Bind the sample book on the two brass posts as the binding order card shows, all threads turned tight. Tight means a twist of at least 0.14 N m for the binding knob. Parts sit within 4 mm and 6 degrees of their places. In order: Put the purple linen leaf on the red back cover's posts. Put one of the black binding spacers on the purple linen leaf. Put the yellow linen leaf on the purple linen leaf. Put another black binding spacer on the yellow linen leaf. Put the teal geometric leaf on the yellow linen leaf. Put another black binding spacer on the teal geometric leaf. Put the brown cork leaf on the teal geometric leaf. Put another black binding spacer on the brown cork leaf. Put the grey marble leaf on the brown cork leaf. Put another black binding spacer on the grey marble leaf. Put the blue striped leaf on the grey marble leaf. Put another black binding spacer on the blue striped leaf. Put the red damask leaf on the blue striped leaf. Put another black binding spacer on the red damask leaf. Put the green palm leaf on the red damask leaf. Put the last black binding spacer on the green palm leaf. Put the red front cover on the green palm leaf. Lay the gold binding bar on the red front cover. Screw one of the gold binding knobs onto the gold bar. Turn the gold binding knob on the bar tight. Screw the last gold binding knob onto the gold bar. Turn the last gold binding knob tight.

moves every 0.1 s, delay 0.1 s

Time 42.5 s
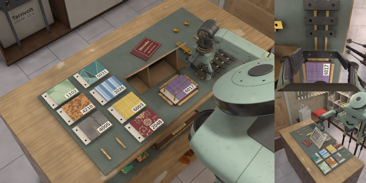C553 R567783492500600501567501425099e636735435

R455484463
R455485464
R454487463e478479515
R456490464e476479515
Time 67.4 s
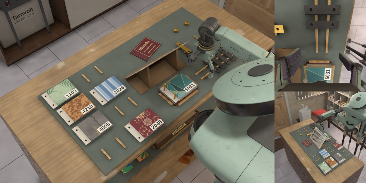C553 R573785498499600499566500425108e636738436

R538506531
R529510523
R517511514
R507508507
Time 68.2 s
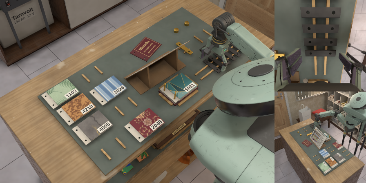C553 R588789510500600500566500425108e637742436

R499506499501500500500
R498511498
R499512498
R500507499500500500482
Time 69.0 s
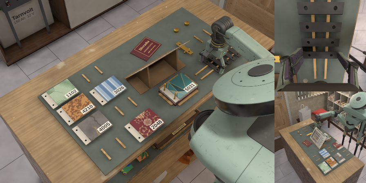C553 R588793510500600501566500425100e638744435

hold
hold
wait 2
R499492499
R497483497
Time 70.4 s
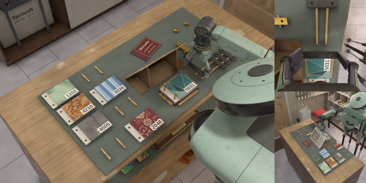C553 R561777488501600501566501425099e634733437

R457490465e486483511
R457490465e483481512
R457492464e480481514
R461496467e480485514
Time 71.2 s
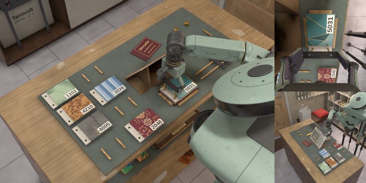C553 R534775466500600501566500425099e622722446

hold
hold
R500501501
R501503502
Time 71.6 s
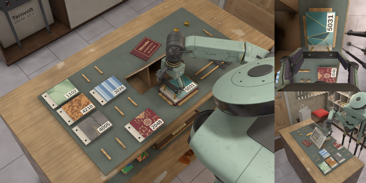C553 R534775466500600500566500425099e622722446

hold
R500503501
R500505500
R500510500
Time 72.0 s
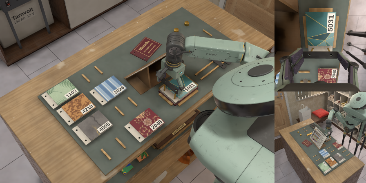C553 R534776466500600500566500425099e622723446

R500518500
R500525500
R500526499
R500524500
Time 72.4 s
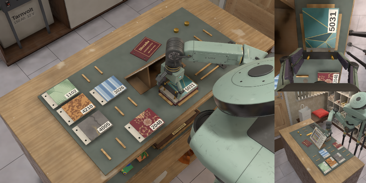C553 R534785466500600500566500425099e623727448

R500514500
R500507500500500500510
R500503500500500500509
hold
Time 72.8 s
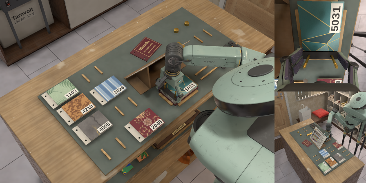C553 R534789466500600500566500425100e623728448

hold
R500500500
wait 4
R496493496
R490487490
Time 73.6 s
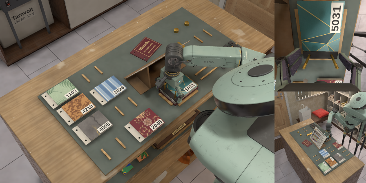C553 R534789466500600500566500425108e623729448

R477485480e481493514
R466489472500500500496e470498525
R456494469e458496531
R451497470e448502536
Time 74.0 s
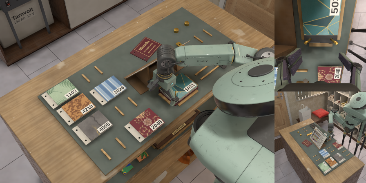C553 R524784457500600501566500425105e616726454

R448499476e443501533
R446500482e440499528
R444501488e437506526
R443501493e438509521
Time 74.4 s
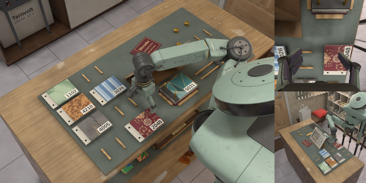C553 R502784448501600501566500425104e593725467

R442502497
R443501498
R442500498
R443500498
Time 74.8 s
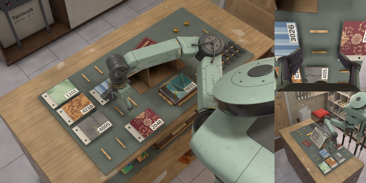C553 R479784447501600500566499425104e567727473

R442501498
R443501498
R442500499
R442501499
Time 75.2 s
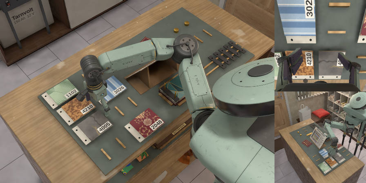C553 R455784446501600500566499425104e544727472

R443503499
R448505499
R460508500
R475512500
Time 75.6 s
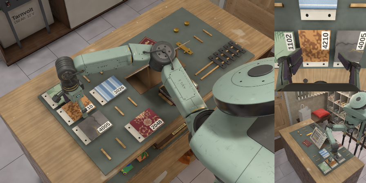C553 R433786445501600500566499425104e522730465

R489509501
hold
hold
hold
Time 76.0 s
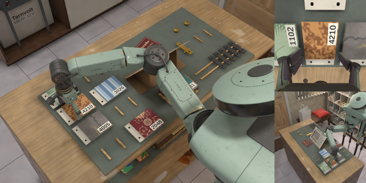C553 R429789445500600500566500425104e517732463

hold
hold
R500506501
R500512501500499501500
R500513500
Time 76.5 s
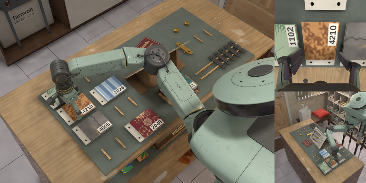C553 R429791445500600500566500425104e517733463

R500508500500500500486
hold
hold
hold
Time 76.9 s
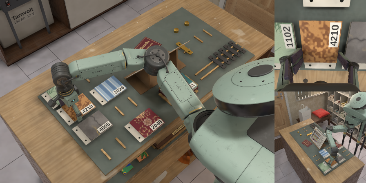C553 R428793445500600500566500425100e517734464

hold
hold
R501490500
R503479500
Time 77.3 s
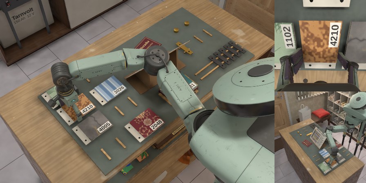C553 R429792445500600500566500425099e517733463

R514467499
R527463499
R543472499
R553486498
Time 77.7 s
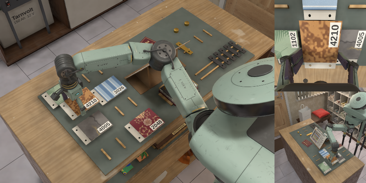C553 R436780445499600501566501425099e522728464

R558495498499500499500
R561496498
R561496497
R560497497
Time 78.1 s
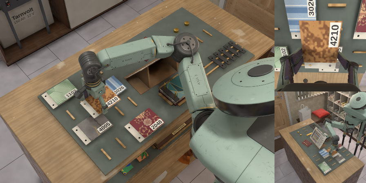C553 R460777444499600501566501425099e543723470

R559497498
R560496501
R560496505
R560497509
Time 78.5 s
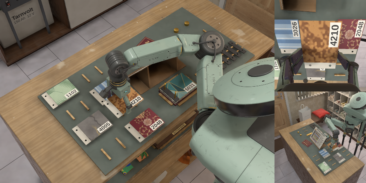C553 R487775444499600501566501425099e573723471

R559497514
R557496519
R555496525
R553496529
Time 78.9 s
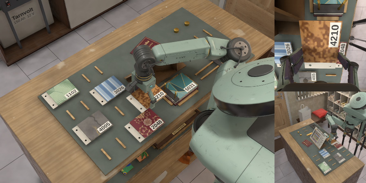C553 R507774450499600500566501425099e592728468

R551496532e553505472
R549497533e548498468
R548498534e543493464
R545501533e535500469
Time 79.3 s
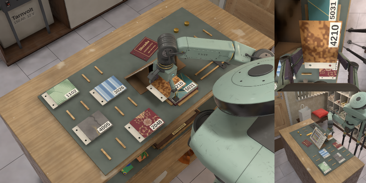C553 R528772462499600500566500425099e614731457

R536504528e526504477
R523507519e515501485
R511506509e506498492
Re502497496
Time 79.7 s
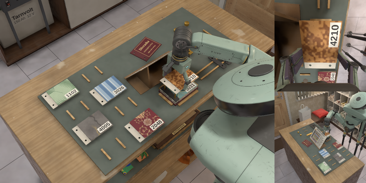C553 R541774472500600500566500425099e626732447

hold
hold
R499502501500499500500
R499504501
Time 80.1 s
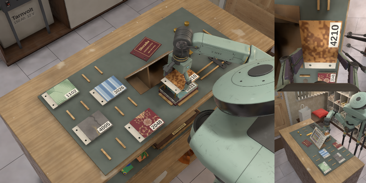C553 R542775472500600500567500425099e626732446

R499507500
R500510499
R500517500
R500523500
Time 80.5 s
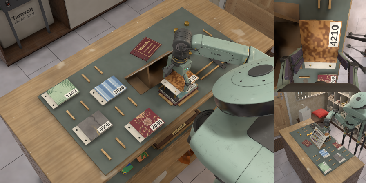C553 R541778472500600500567500426099e626733447

R500524500
R500520500
R500514500
R500507500500500499510
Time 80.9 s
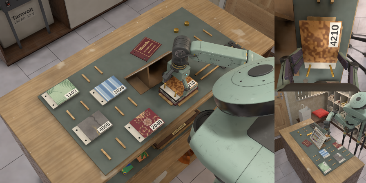C553 R541787472500600500567500426099e627737447

R500503500500500499508
hold
hold
R500500500
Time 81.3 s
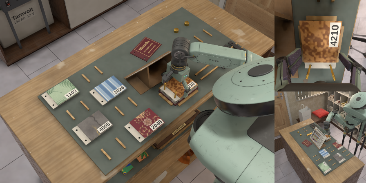C553 R541788472501600500567500426107e627738448

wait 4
R504494503
R509488508
R519486518
R530488527
R538493533e515495480
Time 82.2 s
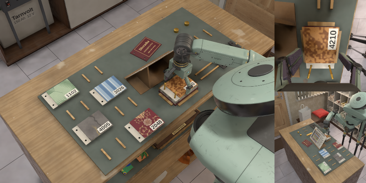C553 R545784476500600500567500426107e629737446

R540497534e514489478
R542500535501501500500e511494482
R541502534e509503488
R542504534e508509492
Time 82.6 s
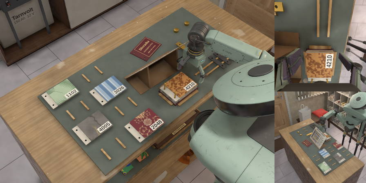C553 R561782489500600500567500426107e634736438

R542504534e505509496
R542503535e503507498
R542503535
R541505534
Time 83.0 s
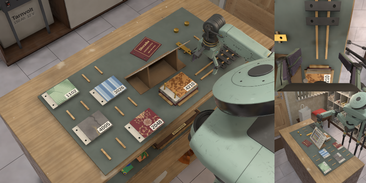C553 R578784503499600500567500425107e637739436

R537508531
R527511522
R516512514
R506508506
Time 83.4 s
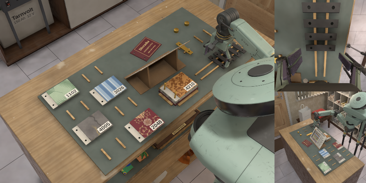C553 R593787515499600500566500425107e636742437

hold
hold
R500500500
R500501500
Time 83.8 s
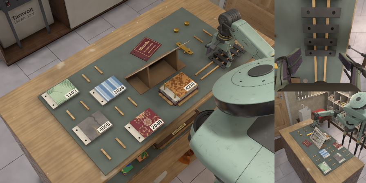C553 R595789516500600500566500425107e636743437

R499506499
R498511498499501500500
R498511499
R499508500500500500482
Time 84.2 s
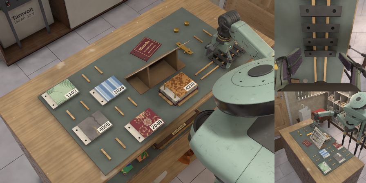C553 R595791516500600500566500425107e637744437

hold
hold
R500499500
hold
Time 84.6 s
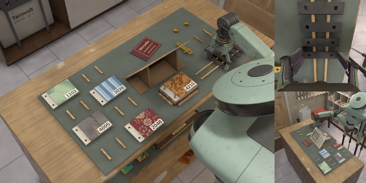C553 R595793516500600500566500425100e637745437

hold
hold
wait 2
R500492500
R497483498
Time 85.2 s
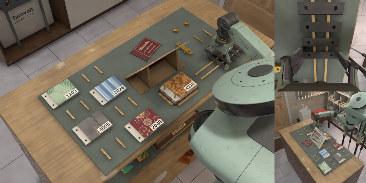C553 R595793516500600500566500425099e637744437

R488475490
R477474481
R467479472
R461486467
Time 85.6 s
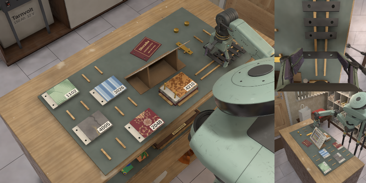C553 R590784512500600500566500425099e636740436

R459491465
R458491464
R459492465
R458492465
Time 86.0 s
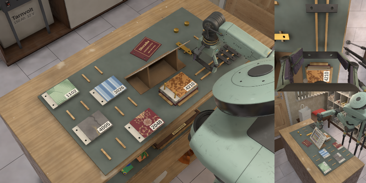C553 R574779499501600501566500425099e636736435

R458491465
R458491465
R457491465
R458492466e483482512
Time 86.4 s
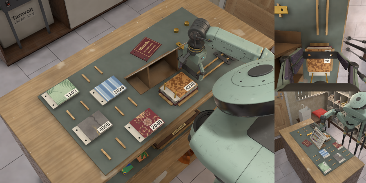C553 R556776484501600501566500425099e632731438

R459494466
R462497467
R469502474
R480506483
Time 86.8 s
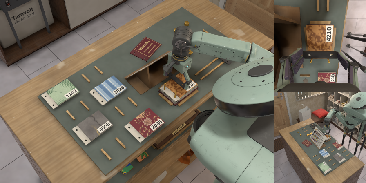C553 R538773469501600501566500425099e623723445

R490505492
hold
hold
hold
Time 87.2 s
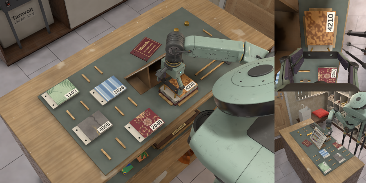C553 R534775466500600500566500425099e622723446

R501502501
R501504501
R500507500
R500509500
